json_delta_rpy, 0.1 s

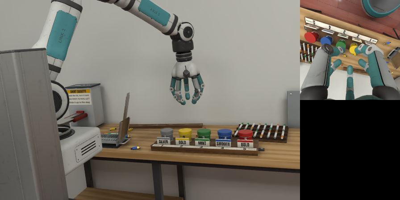R 506 -295 208, 11 0 -99, 59 80 7, 50, tips 0 -33 147, 31 -10 147, 19 26 147, -19 27 146, -32 -10 147. Base. Camera -590 -599 427, 91 38 -18, 37 -92 -9

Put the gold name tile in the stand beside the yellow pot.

{"done": true}
